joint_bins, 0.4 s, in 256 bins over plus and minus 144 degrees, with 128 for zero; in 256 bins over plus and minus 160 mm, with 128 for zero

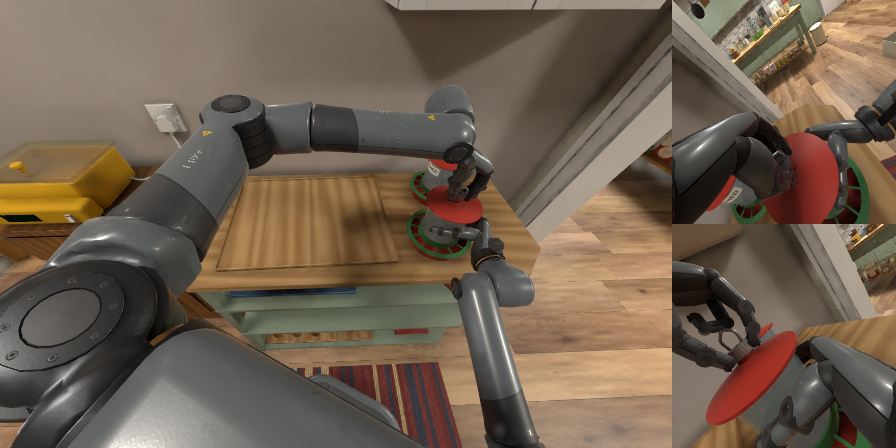R joints 2 12 -21 108 9 -28 84, 624 -73 852, 46 85 -26, 88 -48 0, 96, tips 17 -16 120, 29 106 124, 6 100 125, -17 99 122. L joints 85 41 -75 93 81 -53 20, 621 -68 939, -1 0 -100, -61 80 1, 21, tips 17 -28 123, 25 -65 124, 6 -66 125, -13 -41 58. Torso joints 556. Base. Head 25 49. Camera 119 33 1312, 59 27 -76, 42 -91 0

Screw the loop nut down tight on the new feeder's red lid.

128 128 128 128 128 128 128 234 128 128 128 128 128 128 128 128 128 128 127 128 126 119 138 109 149 113 79 18 128 134 130 128 126 129 128 123 129 128 127 127 128 128 128 128 128 128
